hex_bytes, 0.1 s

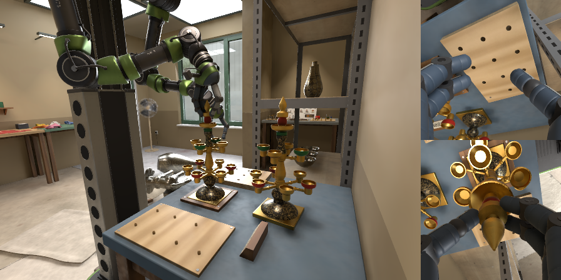R -10 36 659, -1 100 1, -72 -1 69, 20, tips 0 -19 144, 12 17 145, -12 19 146. L 30 165 912, 10 98 -18, 88 0 48, 40, tips 0 29 145, 12 -28 147, -12 -28 146. Base. Camera 333, -1 19 98, 100 3 0

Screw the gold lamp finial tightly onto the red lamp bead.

8018097FC7FC7FF9C7F588007AB82580084181980084581B801804801800800800AD4800800800800800800800800800800800800
